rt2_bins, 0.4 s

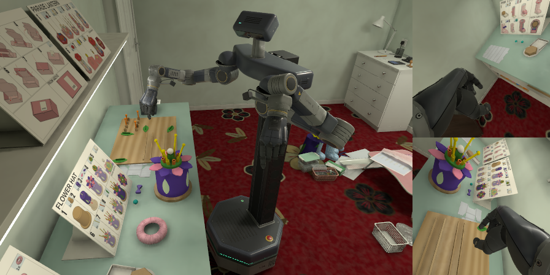R 518 -226 1062, 6 -10 -99, 61 79 -4, 13, tips 15 27 124, 15 66 126, 6 43 74, -10 40 66, -21 39 59. L 302 519 1219, 0 0 -100, -64 -77 0, 26, tips 15 -18 125, 15 -75 126, 6 -44 74, -10 -40 66, -22 -39 60. Base. Camera 736 1095 1730, -32 -79 -53, -93 38 0

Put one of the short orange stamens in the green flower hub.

0 147 45 89 137 133 96 220 128 128 128 128 128 128 128 128 128 128 128 128 128 128 128 128 128 128 128 128 128 185 128 128 128 128 128 128 128 128 128 128 128 128 128 128 128 128 128 128
